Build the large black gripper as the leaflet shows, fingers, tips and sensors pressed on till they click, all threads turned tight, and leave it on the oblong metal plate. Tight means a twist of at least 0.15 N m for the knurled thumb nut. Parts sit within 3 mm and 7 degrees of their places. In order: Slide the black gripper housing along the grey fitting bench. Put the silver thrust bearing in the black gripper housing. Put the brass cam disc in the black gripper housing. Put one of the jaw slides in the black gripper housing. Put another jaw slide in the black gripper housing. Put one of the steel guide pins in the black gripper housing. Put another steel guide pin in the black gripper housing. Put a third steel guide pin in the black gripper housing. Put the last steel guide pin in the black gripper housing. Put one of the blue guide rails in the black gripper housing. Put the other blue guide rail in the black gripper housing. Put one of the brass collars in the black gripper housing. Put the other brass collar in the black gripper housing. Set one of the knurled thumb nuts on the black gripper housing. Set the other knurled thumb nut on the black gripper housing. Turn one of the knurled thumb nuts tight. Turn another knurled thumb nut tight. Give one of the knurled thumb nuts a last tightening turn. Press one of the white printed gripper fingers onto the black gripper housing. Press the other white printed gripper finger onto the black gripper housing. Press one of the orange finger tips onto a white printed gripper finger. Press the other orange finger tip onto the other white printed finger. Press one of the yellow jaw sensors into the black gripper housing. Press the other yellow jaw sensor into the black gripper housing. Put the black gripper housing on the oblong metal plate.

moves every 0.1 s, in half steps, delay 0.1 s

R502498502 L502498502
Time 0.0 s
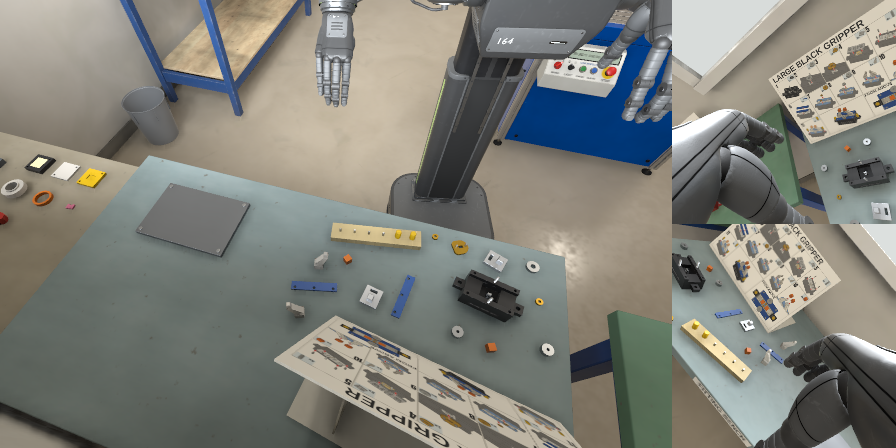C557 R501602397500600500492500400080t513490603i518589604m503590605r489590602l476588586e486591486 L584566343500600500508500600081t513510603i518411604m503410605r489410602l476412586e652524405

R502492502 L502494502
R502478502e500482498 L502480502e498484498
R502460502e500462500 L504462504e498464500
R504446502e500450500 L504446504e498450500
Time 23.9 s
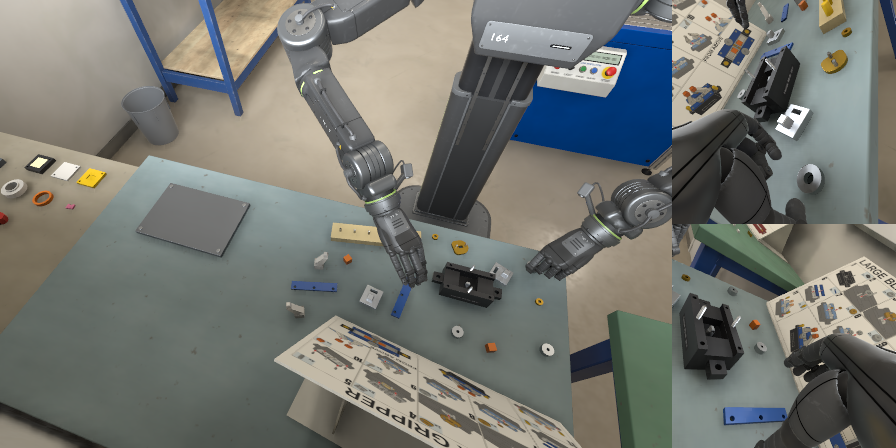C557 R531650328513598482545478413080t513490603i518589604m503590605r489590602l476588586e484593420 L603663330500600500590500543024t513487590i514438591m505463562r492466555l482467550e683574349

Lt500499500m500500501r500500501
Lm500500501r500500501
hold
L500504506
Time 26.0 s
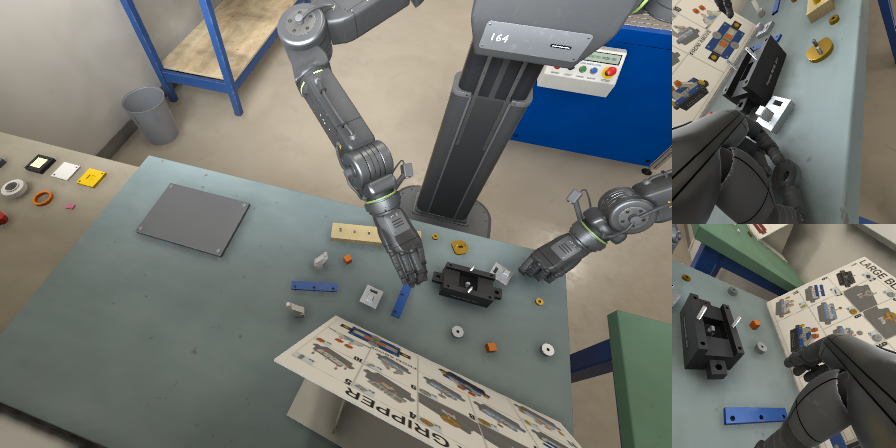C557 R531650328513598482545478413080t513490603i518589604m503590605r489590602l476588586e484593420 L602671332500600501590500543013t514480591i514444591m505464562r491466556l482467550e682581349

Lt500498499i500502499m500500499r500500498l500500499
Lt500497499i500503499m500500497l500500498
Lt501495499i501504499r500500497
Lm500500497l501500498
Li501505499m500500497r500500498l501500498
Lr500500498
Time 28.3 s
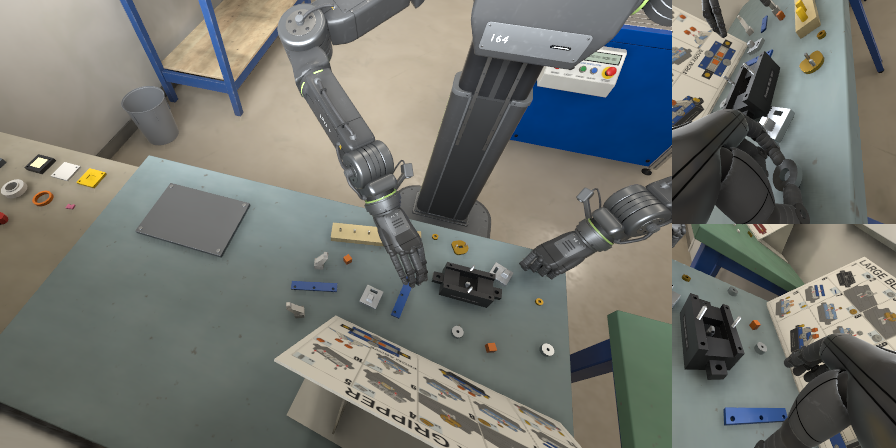C557 R531650328513598482545478413080t513490603i518589604m503590605r489590602l476588586e484593420 L602666332500600500597500525012t515478591i515445592m505463554r492465548l482465543e690595357

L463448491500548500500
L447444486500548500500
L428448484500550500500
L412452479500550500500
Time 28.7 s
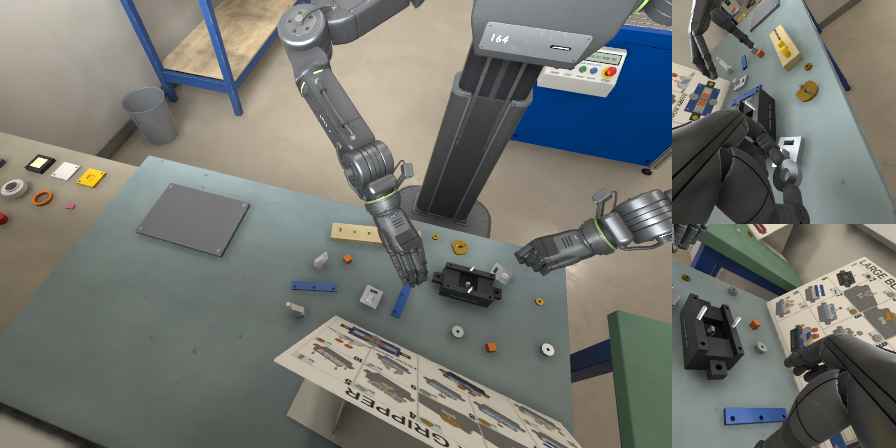C557 R531650328513598482545478413080t513490603i518589604m503590605r489590602l476588586e484593420 L594657329500600500600500497012t515478591i515445592m505463554r492465548l482465543e683591352

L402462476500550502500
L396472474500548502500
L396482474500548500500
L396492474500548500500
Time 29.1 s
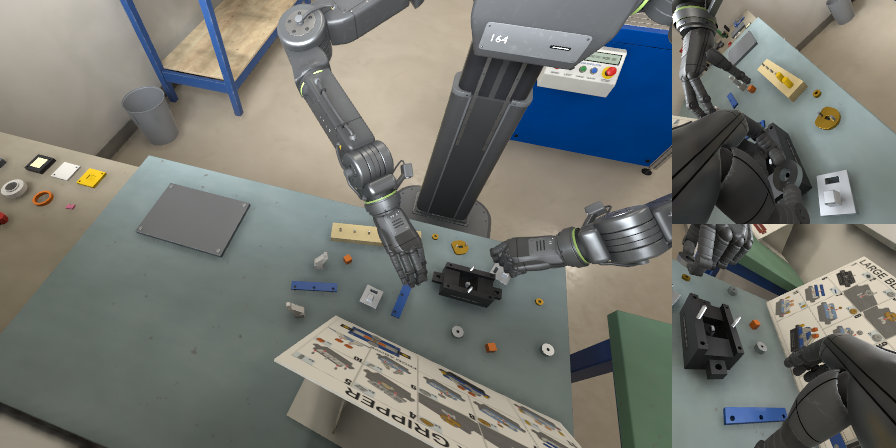C557 R531650328513598482545478413080t513490603i518589604m503590605r489590602l476588586e483593420 L576652324500600501595500468012t515478591i515445592m505463554r492465548l482465543e663593346

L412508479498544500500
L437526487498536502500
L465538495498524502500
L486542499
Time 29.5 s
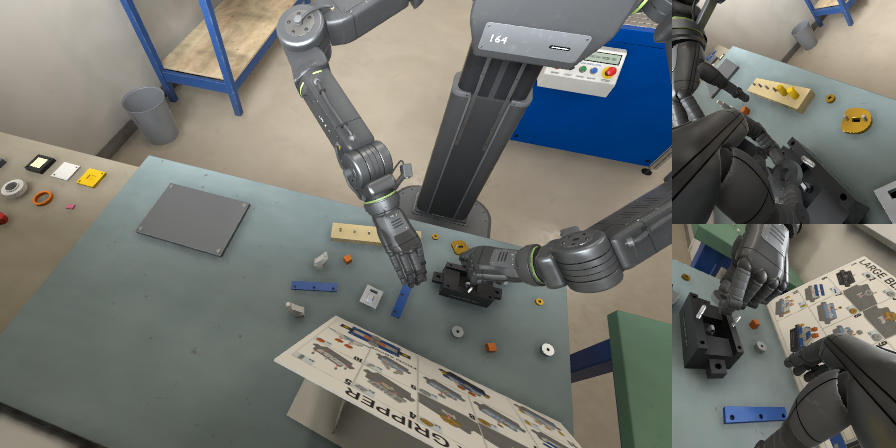C557 R531650328513598482545478413080t513490603i518589604m503590605r489590602l476588586e483593421 L564655321500600501585501448012t515478591i515445592m505463554r492465548l482465543e642596347

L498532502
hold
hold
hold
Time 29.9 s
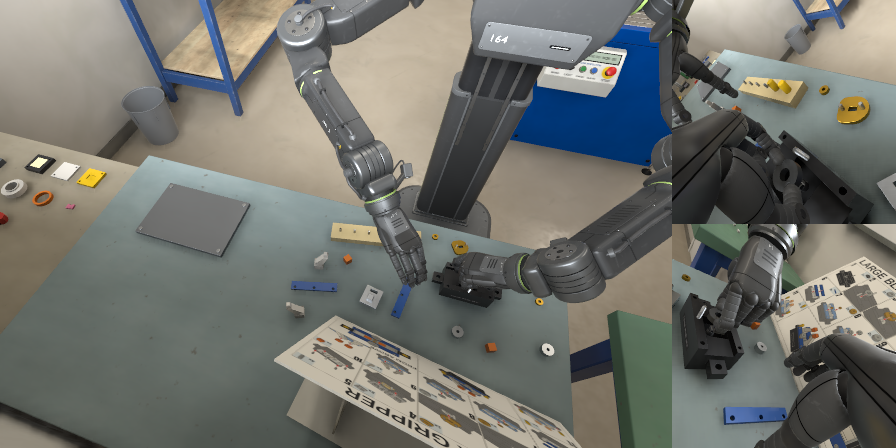C557 R531650328513598482545478413080t513490603i518589604m503590605r489590602l476588586e483593421 L563659321500600501584501446012t515478591i515445592m505463554r492465548l482465543e640598348

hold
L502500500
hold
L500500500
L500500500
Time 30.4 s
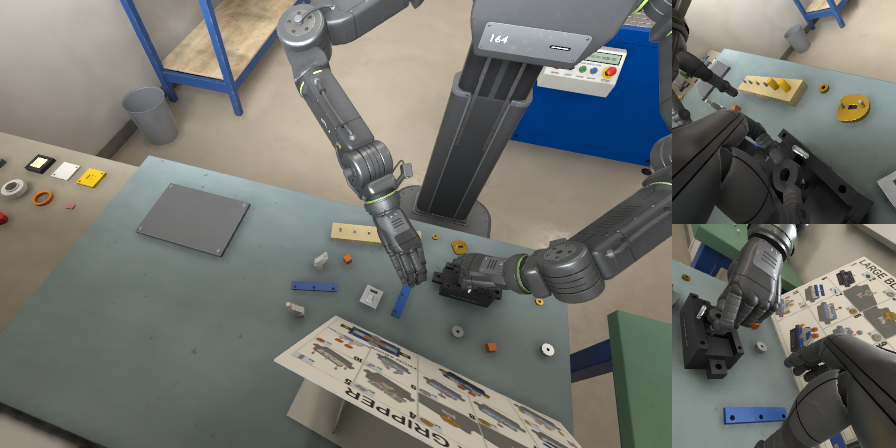C557 R531650328513598482545478413080t513490603i518589604m503590605r489590602l476588586e483593421 L563660321500600500584501446012t515478591i515445592m505463554r492465548l482465543e639598348

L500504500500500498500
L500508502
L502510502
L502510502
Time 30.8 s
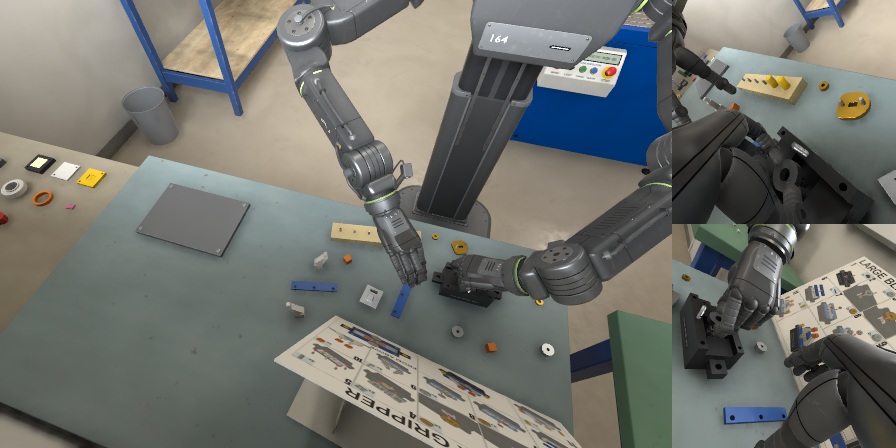C557 R531650328513598482545478413080t513490603i518589604m503590605r489590602l476588586e483593421 L563661320501600501584500446012t515478591i515445592m505463554r492465548l482465543e638599348

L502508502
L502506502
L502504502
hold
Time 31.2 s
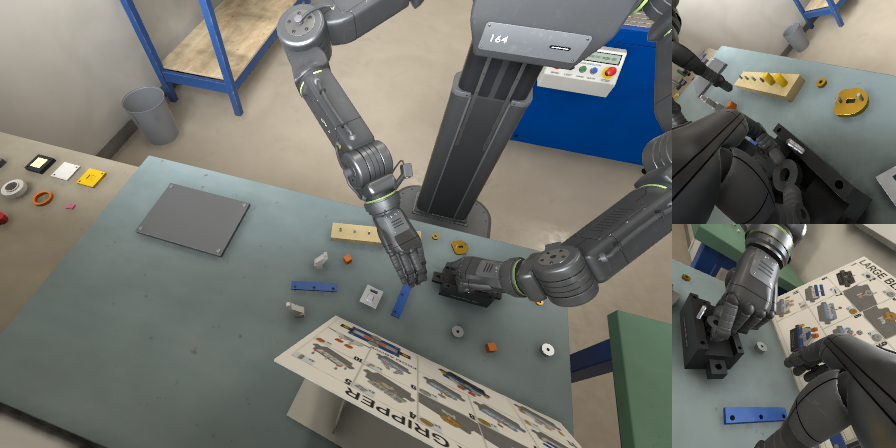C557 R531650328513598482545478413080t513490603i518589604m503590605r489590602l476588586e483593421 L563663320501600500584500446012t515478591i515445592m505463554r492465548l482465543e637600349

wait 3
Lt499497499i500504499
Lt500499500i500501500
Lt500501500i500499500
Lt500502500
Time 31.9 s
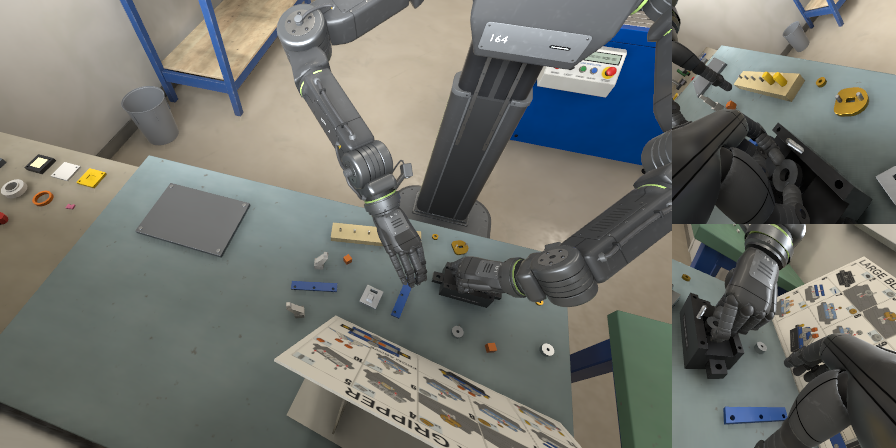C557 R531650328513598482545478413080t513490603i518589604m503590605r489590602l476588586e483593421 L563663320501600500584500446012t515478591i514444592m505463554r492465547l482465543e637600349

Lt500502500i500498500
Lt500503500i500498500
Lt499505500i499495499m500500501r500500501l500500501
Lm500501504r500500503l500502502
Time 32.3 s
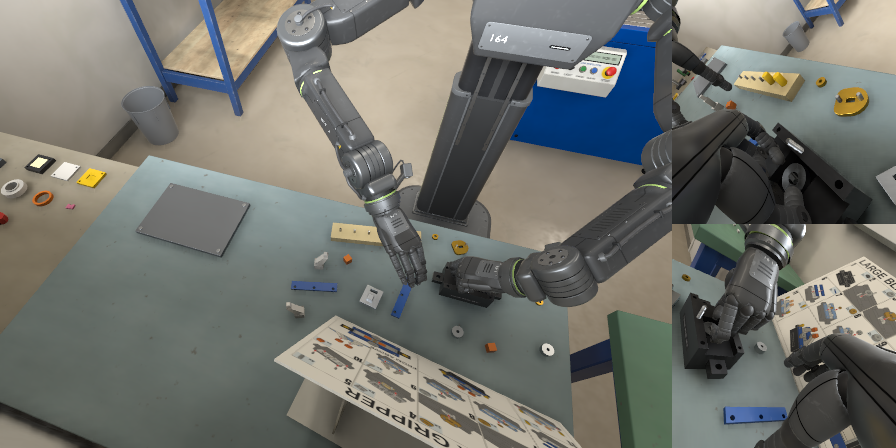C557 R531650328513598482545478413080t513490603i518589604m503590605r489590602l476588586e483593421 L563663320501600500584500446016t515481591i514442592m505463554r492465548l482465543e637600349

Lt498504499m500500505r500501504l501502503
Lm500500505r500501508l500501502
L504500502500498502500m500500504r500501508l500500502e500494498
L504490504496486502500m500500503r500501508
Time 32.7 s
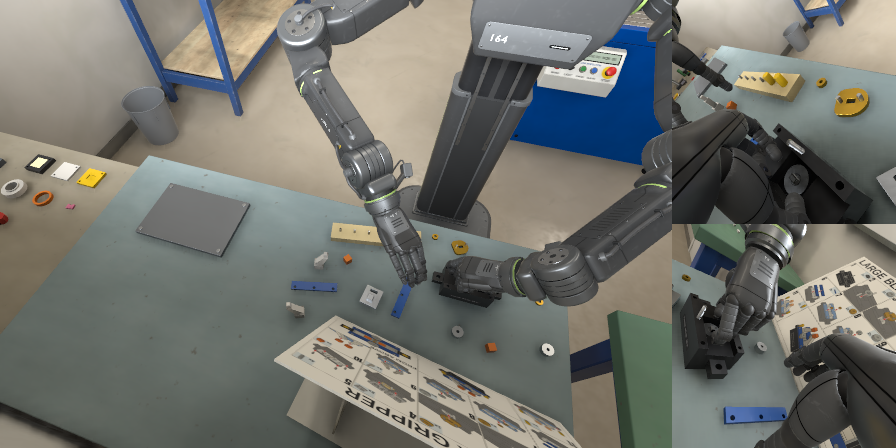C557 R531650328513598482545478413080t513490603i518589604m503590605r489590602l476588586e484593420 L562662320500600500584500446022t514485590i514438591m505463559r492466551l482467546e638599348

L507480508492474505500t500499500r500501508l500500501
L508468519488464505500t500498500m500500501r499500506l500500501
L509460535487460507500l500500501
L513460559487458507500r500499498l500500501
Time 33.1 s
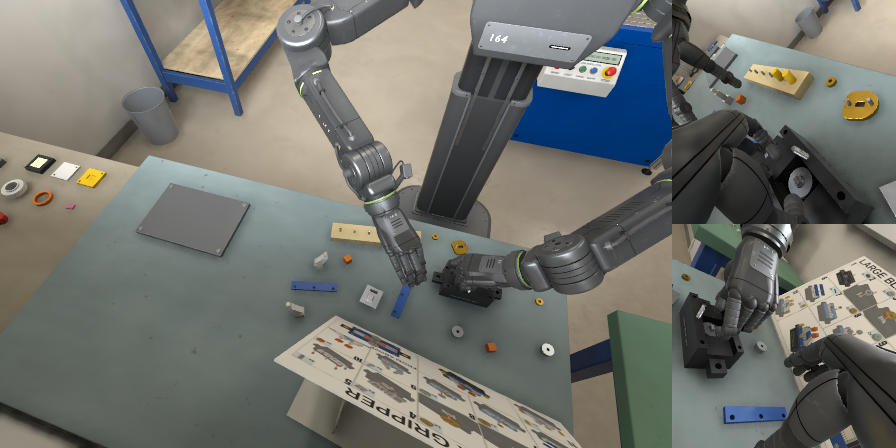C557 R531650327513598483545478413080t513490603i518589604m503590605r489590602l476588586e484593420 L563659321499600494591498460021t513484590i514438591m505463562r491466560l482467548e649595346

L514470577487460507500t500503500i500497500r500500496l500500501
L515486589489460507500l501500501
L515504589488460505500r500500498
L512518577488460505500l501500501
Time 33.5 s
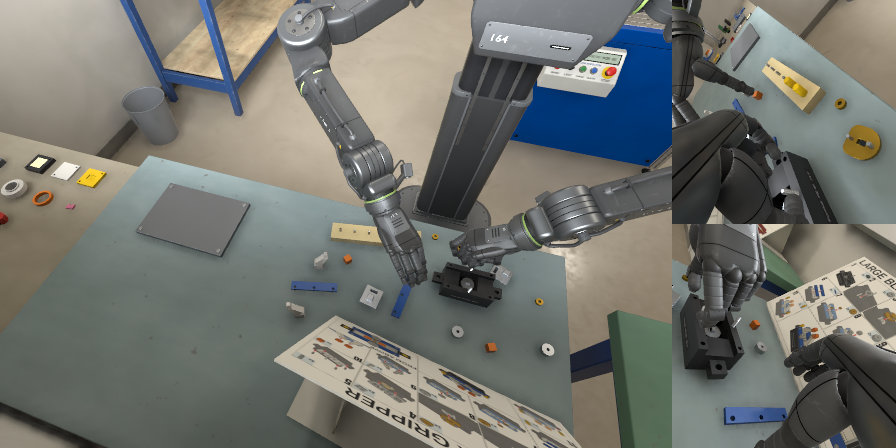C557 R531650328513598482545478413080t513490603i518589604m503590605r489590602l476588586e484593420 L565655333499599485599499483024t513486590i514435591m505463562r491466556l482467549e660591345

L509526558488460503500
L505530536486458501500t501500500
L502528520486460501500
L501518510488472501500
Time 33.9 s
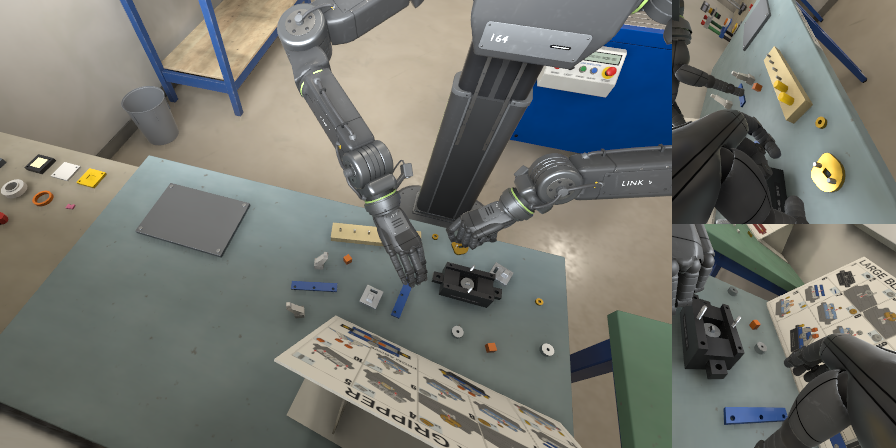C557 R531650328513598482545478413080t513490603i518589604m503590605r489590602l476588586e484593420 L567659342502598478600499507025t514487590i514435591m505463562r491466556l482467550e661599348

L500508504
Lt499500500
L500500502500498500500
hold
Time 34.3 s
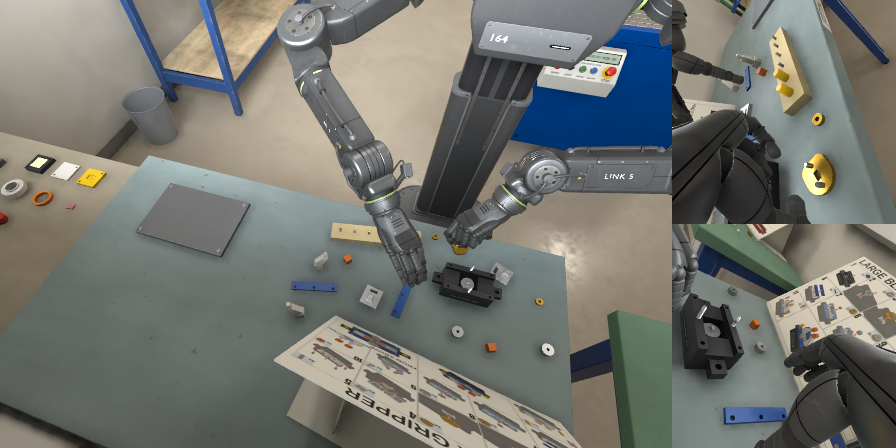C557 R531650328513598482545478413080t513490603i518589604m503590605r489590602l476588586e484593420 L566661343504597474599500516025t514487590i514435591m505463562r491466556l482467550e660602349

hold
L500510506500498500500
L499522512
L499528512
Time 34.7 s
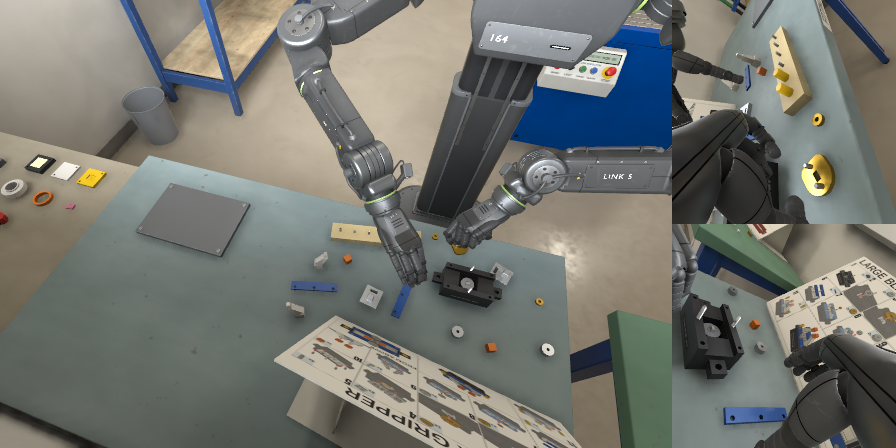C557 R531650328513598482545478413080t513490603i518589604m503590605r489590602l476588586e484593420 L566662343505597475599500517025t513487590i514435591m505463562r491466556l482467550e660603349

L501528508
L500528504
L502526502e494510504
L502520502e494506502
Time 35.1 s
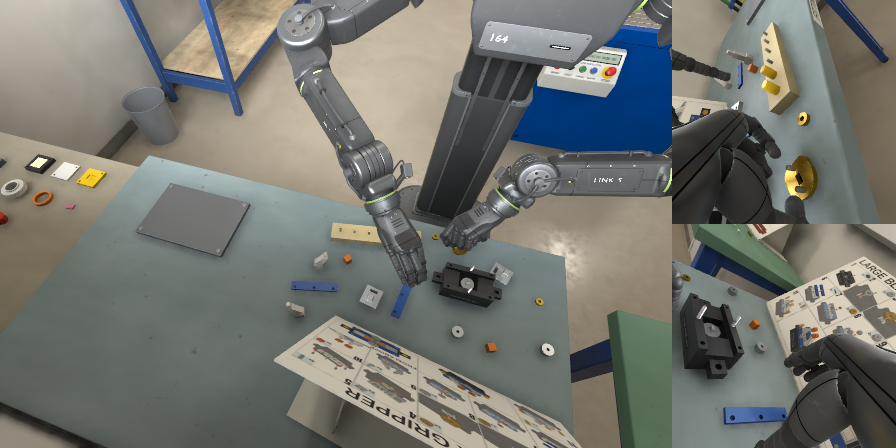C557 R531650328513598482545478413080t513490603i518589604m503590605r489590602l476588586e484593420 L566667344505597475599500517025t513487590i514435591m505463562r491466556l482467550e659606351

L502514502e496504502
Le496502500
L502502502500498500500
hold
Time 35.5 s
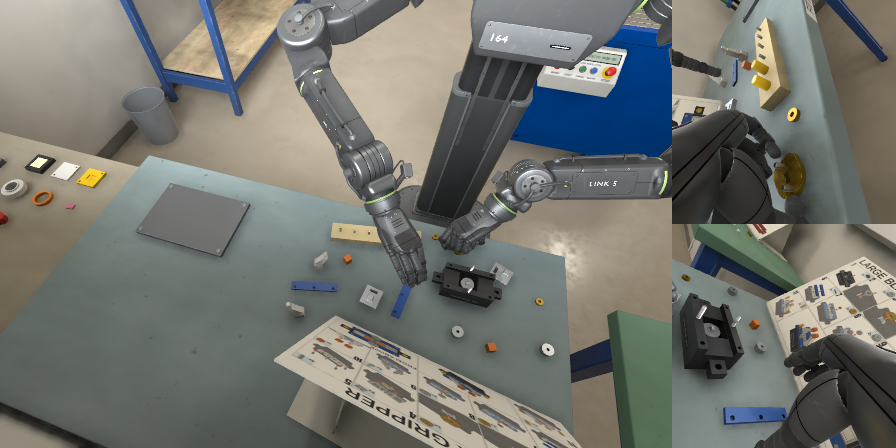C557 R531650328513598482545478413080t513490603i518589604m503590605r489590602l476588586e484593420 L566670344505597475599500517025t513487590i514435591m505463562r491466556l482467550e659606351

hold
hold
Lt500496500i500505500
hold
Li500505500
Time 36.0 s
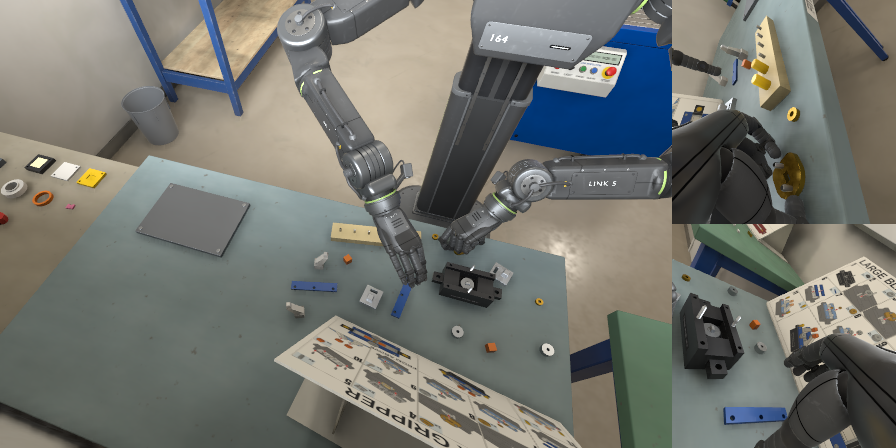C557 R531650328513598482545478413080t513490603i518589604m503590605r489590602l476588586e484593420 L566670344505597475598500518022t513485590i514437591m505463562r491466556l482467550e659606351

Li501505500
Lt501498500i501505500
Lt501500500i500500501
Li500502499r500500499
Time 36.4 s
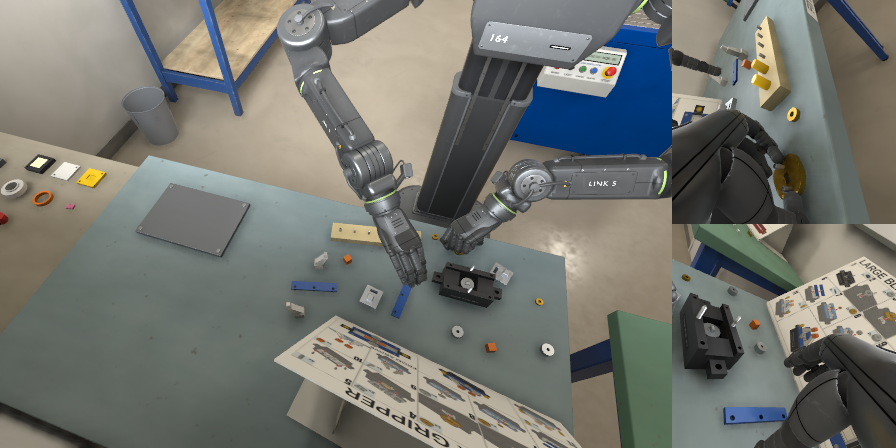C557 R531650328513598482545478413080t513490603i518589604m503590605r489590602l476588586e484593420 L566669344505597475598500518018t514483591i514442592m505463562r491466556l482467550e659606351

Lt500497499i500503498m500500497r500500497l500500498
hold
Lt500496499i501505499
Lm500500497r500500498l500500498
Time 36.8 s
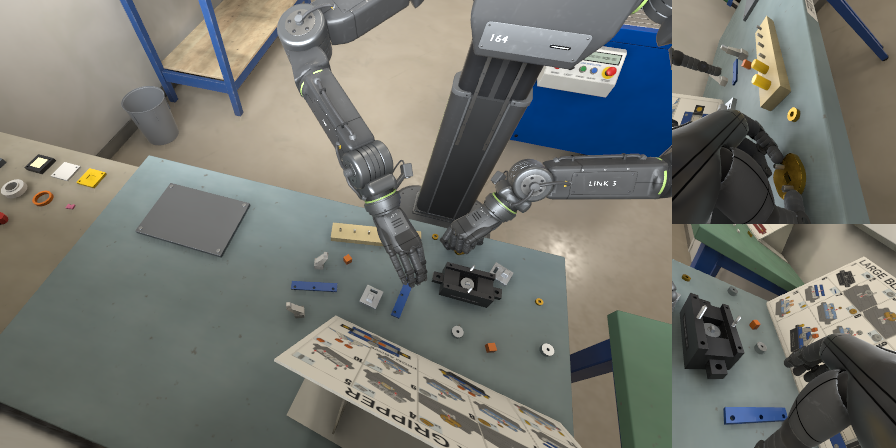C557 R531650328513598482545478413080t513490603i518589604m503590605r489590602l476588586e484593420 L566670344505597475598500518018t514482591i514441591m505463559r491466553l482467548e659606351

Lr500500498
Lm500500497r500500498l500500498
hold
Lm500500498r500500498l500499498
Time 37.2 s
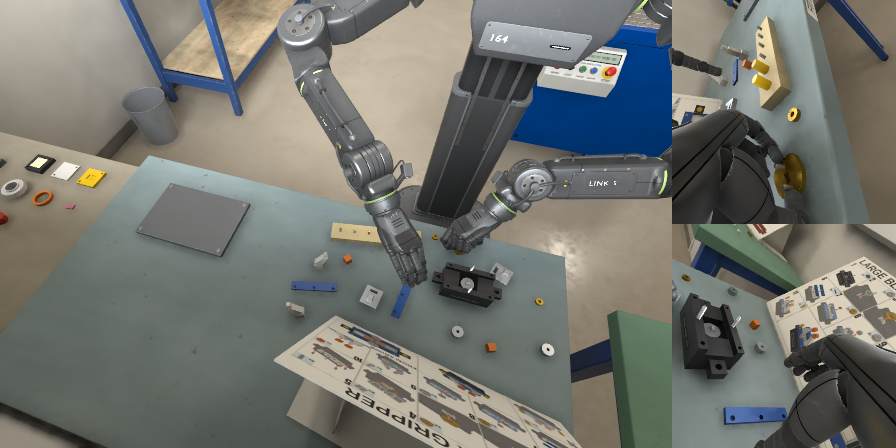C557 R531650328513598482545478413080t513490603i518589604m503590605r489590602l476588586e484593420 L566669344505597475598500518018t514482591i514441592m505463556r492466551l482467545e659606351

L500492502
L500480502
L500464500t499497498m500499499r500499499
L498452500500502502500
L482442499500514502500
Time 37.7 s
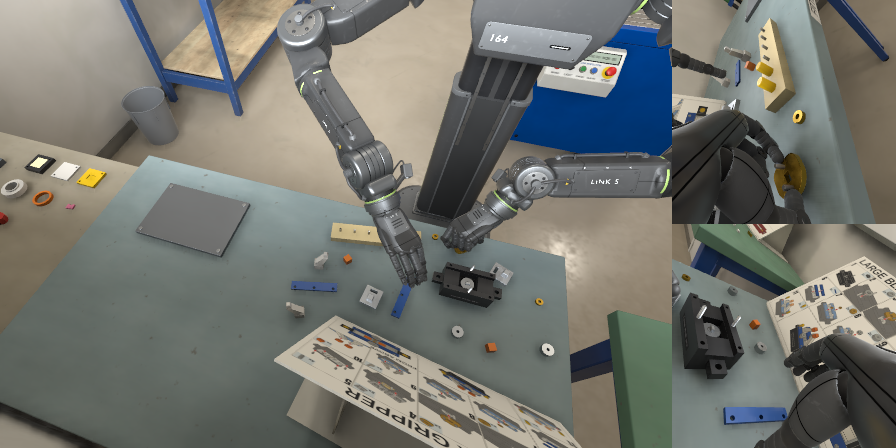C557 R531650328513598482545478413080t513490603i518589604m503590605r489590602l476588586e484593420 L566666344505597475598500518018t514482591i514441592m505463554r492466549l482466544e659604350

L465440491500528500500
L453442462498538498500r500499499
L454448427500544500500
L478460397500546500500
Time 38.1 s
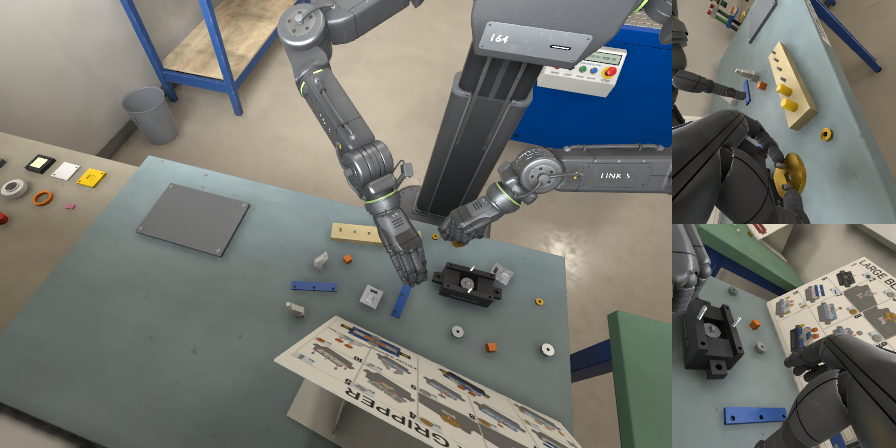C557 R531650328513598482545478413080t513490603i518589604m503590605r489590602l476588586e484593420 L560657341501597474600499502018t514482591i514441592m505462554r492465549l482466544e654594346

L505472383500546502500
L528490401498540504500
L539506435498532504500
L532524469498520504500
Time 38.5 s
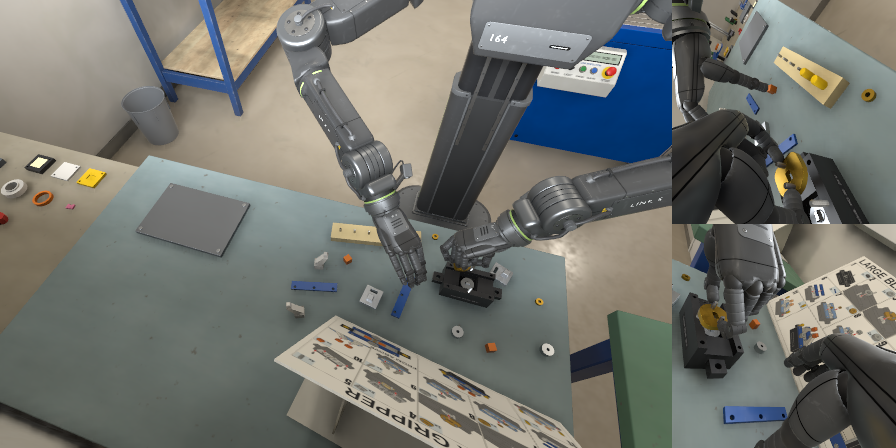C557 R531650328513598482545478413080t513490603i518589604m503590605r489590602l476588586e483593421 L560653323495597475597499476017t514481590i514441592m505462554r492464548l482466544e654588344

L517532489
L506526498
L502514502t500499500i501505498
Lt499500500m500501502r500500501l500500501
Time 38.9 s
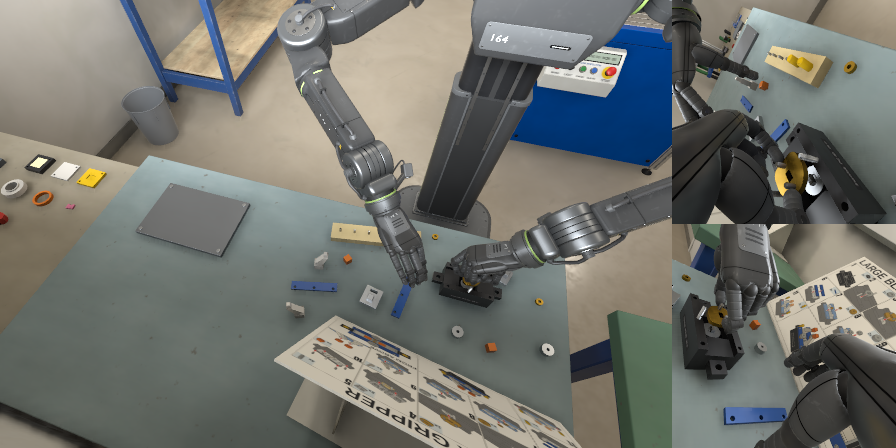C557 R531650328513598482545478413080t513490603i518589604m503590605r489590602l476588586e483593421 L563658320492597475595500470017t514481590i514441592m505462554r492464548l482466544e654591345

L502500504
Lm500501502r500501502
Lt500498499i500503499l501500501
hold
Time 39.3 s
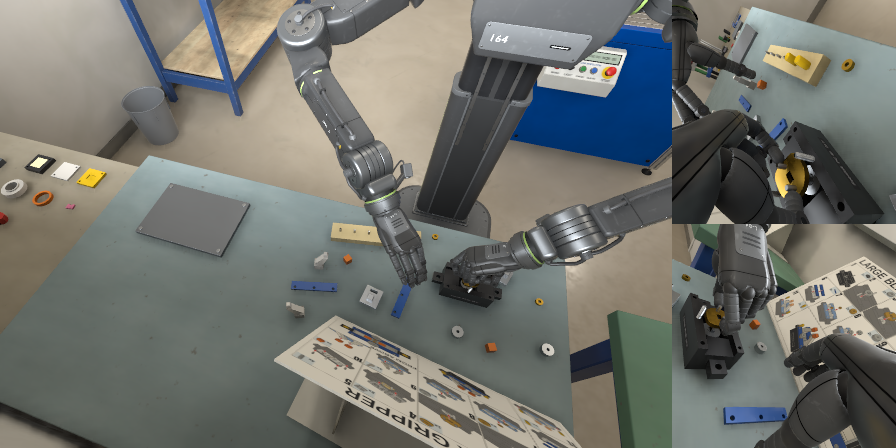C557 R531650328513598482545478413080t513490603i518589604m503590605r489590602l476588586e484593420 L563658320492596475595500470017t513483591i515442592m505463556r492465550l482466545e655592345

L502498502502500498500
L500498500506504496500
L498496500509506493500e478498500
L498500500
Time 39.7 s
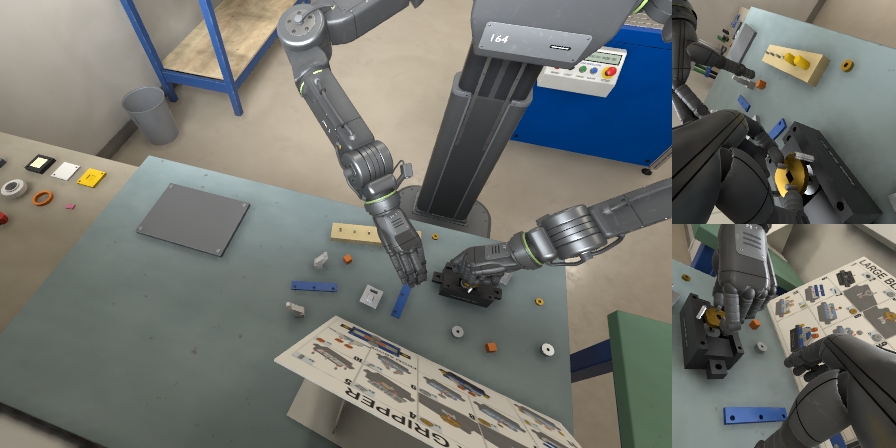C557 R531650328513598482545478413080t513490603i518589604m503590605r489590602l476588586e484593420 L563658320493597477595499469017t514482591i514442592m505463556r492465551l482466546e653592345

L500504500
L502508502
L502510502
L502510502
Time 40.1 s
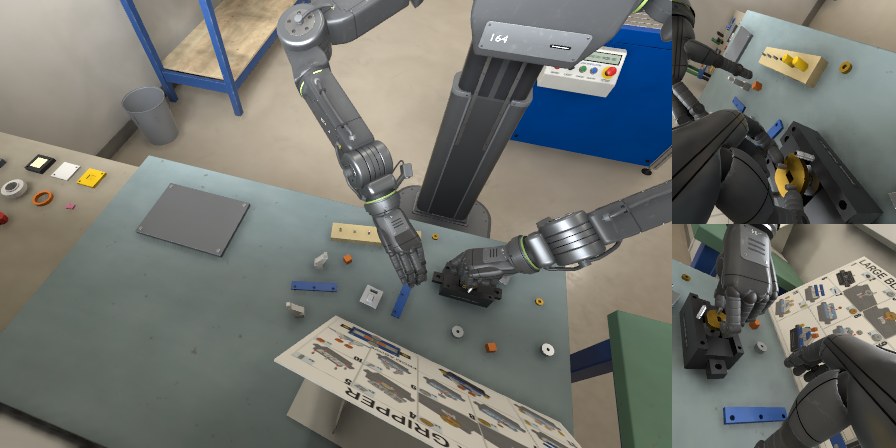C557 R531650328513598482545478413080t513490603i518589604m503590605r489590602l476588586e484593420 L563659320494598480595499468017t514482591i514442592m505463556r492465551l482466546e652592345

L502510502
L502510502
L502508502
L502506502
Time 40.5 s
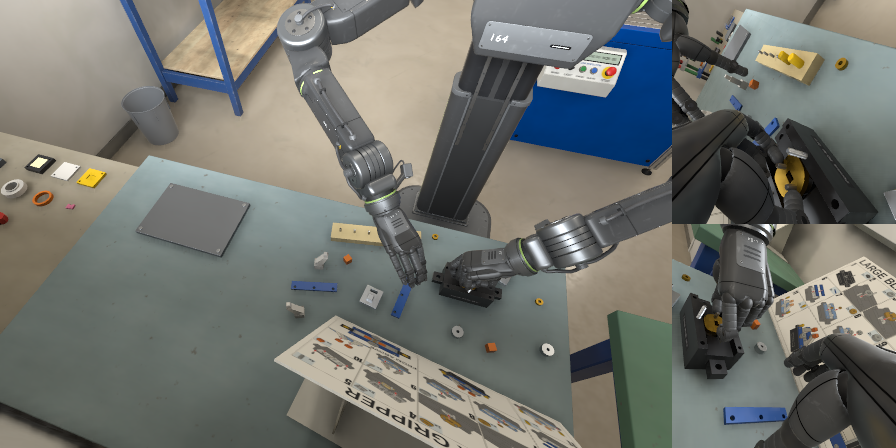C557 R531650328513598482545478413080t513490603i518589604m503590605r489590602l476588586e484593420 L563661320494598480595499468017t514482591i514442592m505463556r492465551l482466546e651593345

L502504502
hold
hold
L502500502
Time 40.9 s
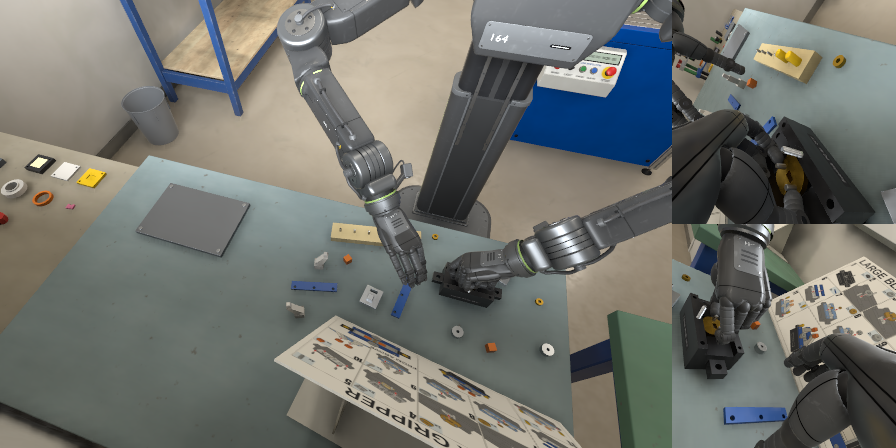C557 R531650328513598482545478413080t513490603i518589604m503590605r489590602l476588586e484593420 L563662320494598480595499468017t514482591i514442592m505463556r492465551l482466546e651594345

hold
hold
hold
Lt500499499i501502499
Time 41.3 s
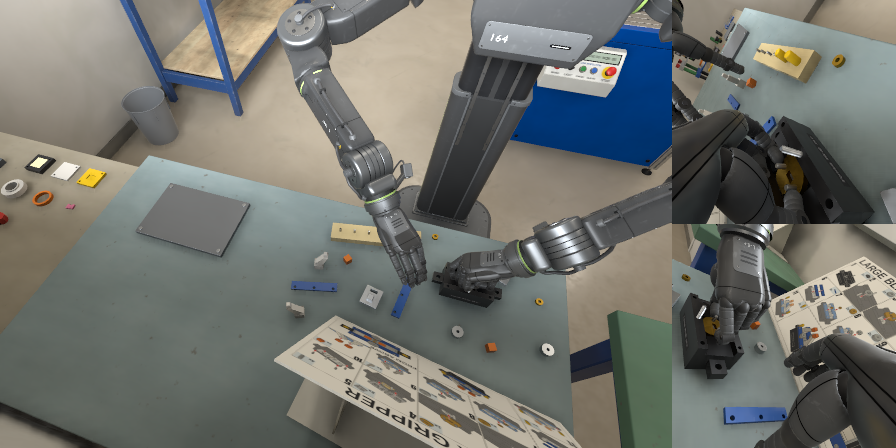C557 R531650328513598482545478413080t513490603i518589604m503590605r489590602l476588586e484593420 L563663320494598480595499468017t514482591i514442592m505463556r492465551l482466546e651594345

Lt499500500i500501500
Lt500501500i500499500
Lt500502500i500498500
Lt500504500i499494500m500500501r500500501l500500501
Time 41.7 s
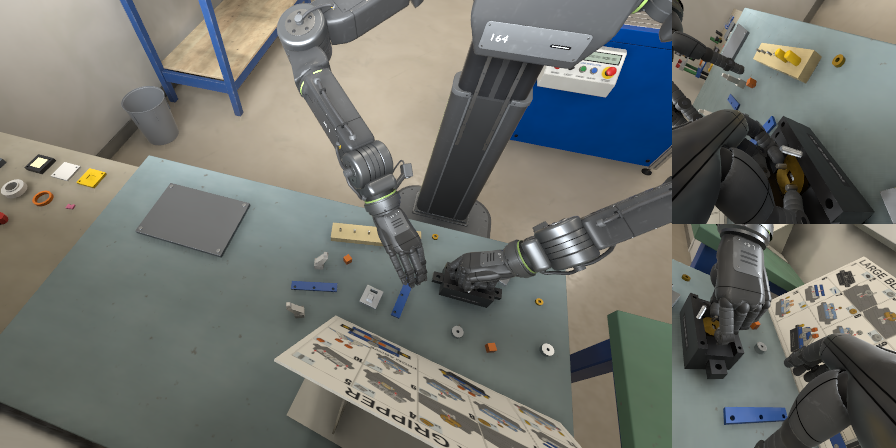C557 R531650328513598482545478413080t513490603i518589604m503590605r489590602l476588586e484593420 L563663320494598480595499468018t513482591i514441592m505463556r492465551l482466546e651594345

Lt500503500m500500503r500500502
Ll500500501
hold
L502490504502504500500l500501501
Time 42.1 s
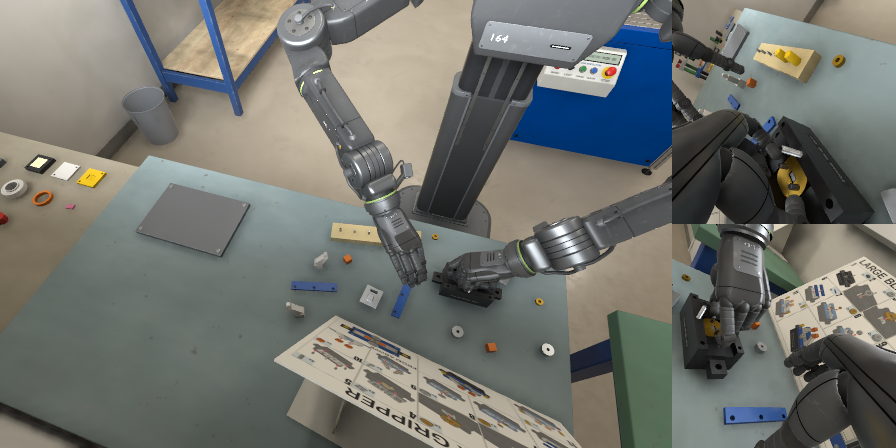C557 R531650328513598482545478413080t513490603i518589604m503590605r489590602l476588586e484593420 L563662320494598480595499468023t513486591i513436592m505463559r492465552l482466547e651594345

L504476504508512497500
L513462507512518497500m500500501r500501501
L521450514514522495500t500499499m500500502r500500502l500500501
L540448523514522495500m500500502
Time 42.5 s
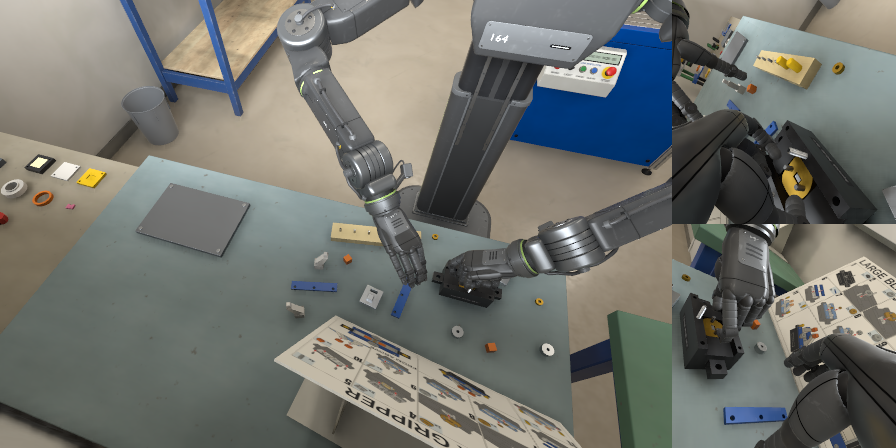C557 R531650328513598482545478413080t513490603i518589604m503590605r489590602l476588586e484593420 L564659321494599484592499461024t513486591i513436592m505463560r492466553l482467548e652593345

L559452537514524495500m500500502r500500502l500500501e544476495
L576470546513524493500t501496500i501506500l500501502
L584492554513524493500
L576516548513522493500
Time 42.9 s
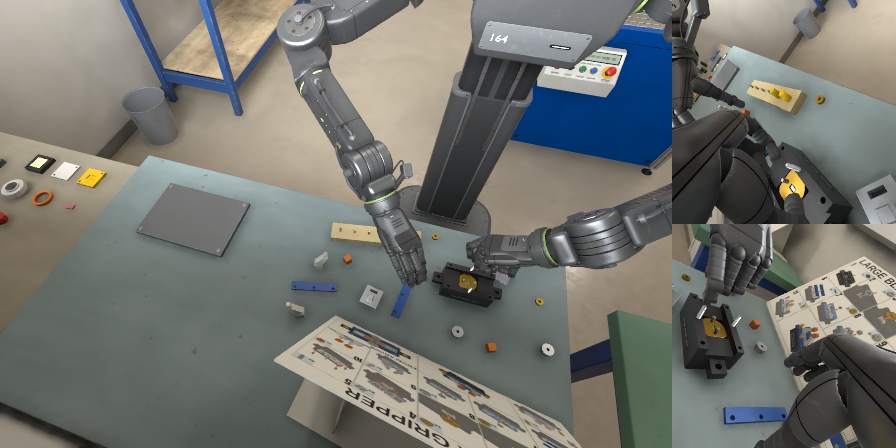C557 R531650328513598482545478413080t513490603i518589604m503590605r489590602l476588586e484593420 L573652327496600492586499449020t514484590i514439592m505463562r492466555l482467549e661589345

L557536536513522493500t500498500i500503499
L534544521511518493500
L517544511t500498500i500501500
L506532506504506496500t499500500i500502500
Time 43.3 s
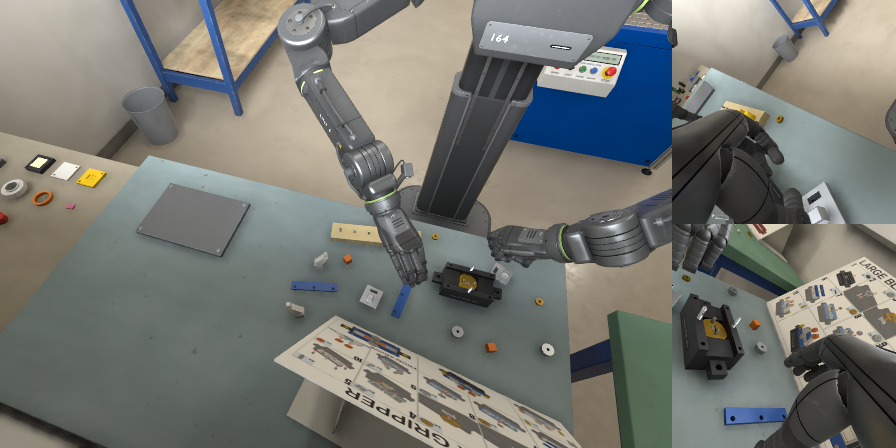C557 R531650328513598482545478413080t513490603i518589604m503590605r489590602l476588586e484593420 L582657333499600499579500439015t514481590i514443591m505463562r492466555l482468550e663593346

L504518504t500497499i501504499m500500498r500500498l501499498
Lt500500499i500501500m500500501r500501500l501500500
Lt501499500i500498500m500500501r500500501
Lt500500501r500500501l500500501
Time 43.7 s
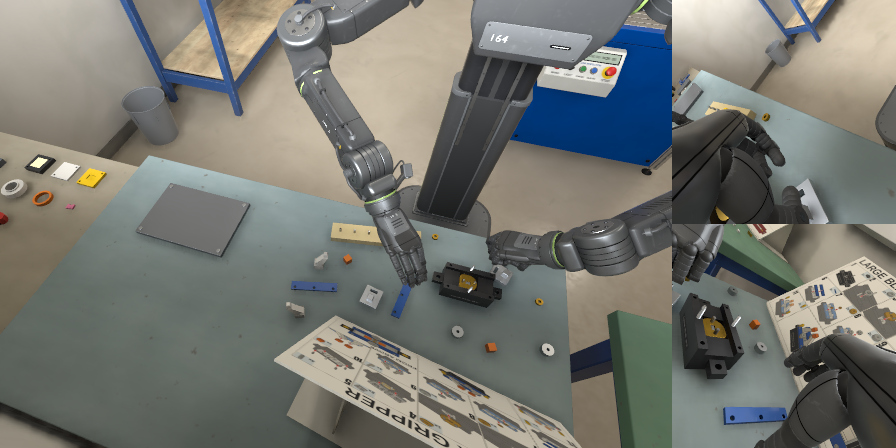C557 R531650328513598482545478413080t513490603i518589604m503590605r489590602l476588586e484593420 L583661333500600500578500438012t514479590i515445591m505464562r492466555l482467549e663595347

hold
hold
Ri499500500m500494500r500499500
Ri498500500m500472495r500483501l501493503
Ri496500500m501453477r501456489l503469505
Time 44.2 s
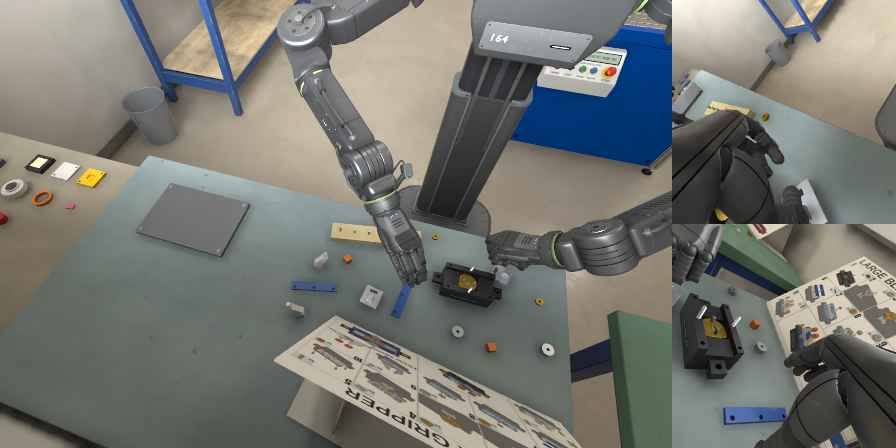C557 R531650328513598482545478413080t513490603i517589604m503586605r489589602l476588586e484593420 L583661333501600500578500438013t514479591i514442591m505463563r492466555l482467550e663595347

Ri496500500m502457464r502447464l506449489
Rm502476467r502464455l505454464
Rr501487468l505477460
Rm500498493l501497475
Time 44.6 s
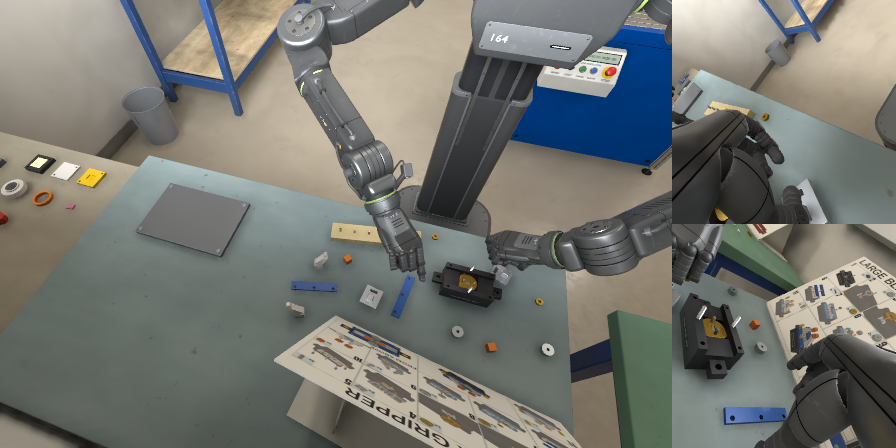C557 R531650328513598482545478413061t513490603i513588604m505538569r491534564l483532566e484593420 L583661333501600500578500438013t514479591i514442591m505463563r492466555l482467550e663595347

Rm500499495r500500498l500500494
Rr500500498l500500498 L502496500500498502500
L502486498502484504500
Rr500500498 L506474494504468506500e528486500
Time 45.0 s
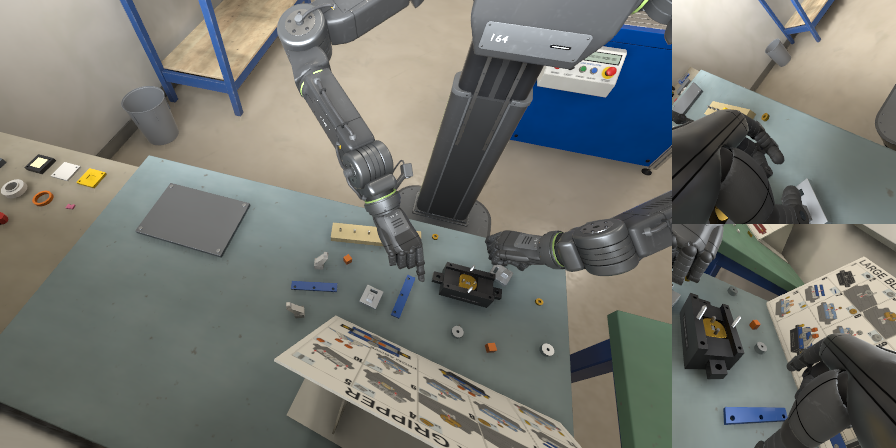C557 R531650328513598482545478413060t513489603i513588604m505536563r491533558l482532551e484593420 L583660333500600500579500439013t514479591i514442591m505463563r492466555l482467550e663594347

L511466483504458506500
R504498504500498500500t500503501i500497501r500500498 L516464473505454508500
R515498507502494502500t500508501i500492499 L521466460505452508500
R531500512504488506500t500510498i500488493 L526470452505452510500
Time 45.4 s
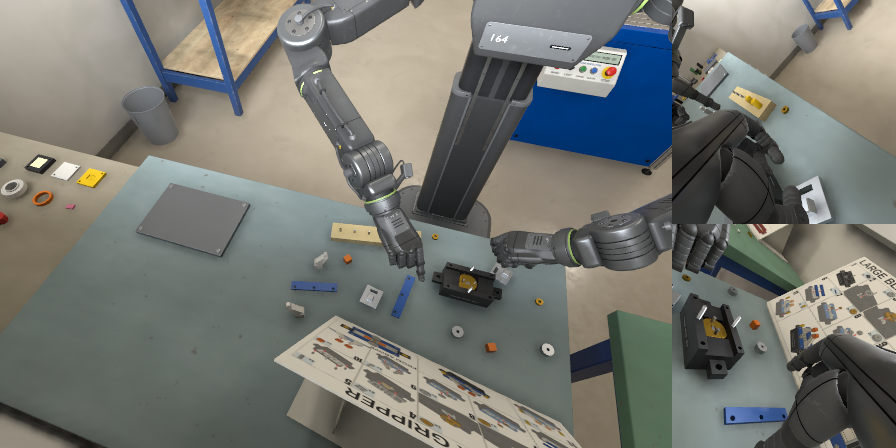C557 R531650328514598483546478414058t513491604i513586605m505536563r491533556l482532550e484593420 L584655329496600502591504459013t514479591i514442591m505463563r492466555l482467550e671591347

R563502509507484508500t500511493i500488489 L530476443505452510500
R593504505509482507500t500511488i500490488 L531480439505452510500
R616508499509480507500t500510488i500490492e539510437 L529486441503452510500
R626510496509480507500t501512492i501490496e550512428 L528490446501452510500e529488508
